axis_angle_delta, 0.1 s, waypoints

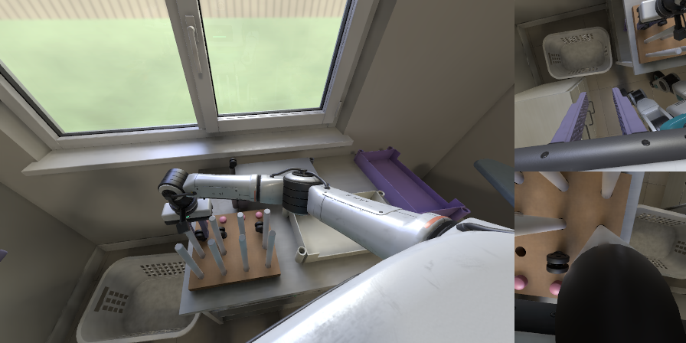R 481 27 804, 0 0 -100, 28 96 0, 34. L 381 279 1134, 8 -3 -100, -34 -94 0, 44. Base. Head -25 44. Camera 144 -35 1375, 65 -31 -69, -42 -91 0

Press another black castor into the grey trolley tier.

right position: 0.0 0.0 0.7; rotation: -0.34 -0.94 -0.08 0.5; gripper: 0.0
left rotation: 0.29 0.48 0.83 0.1
base: 0.0 0.0 0.0
head: -0.6 -0.2
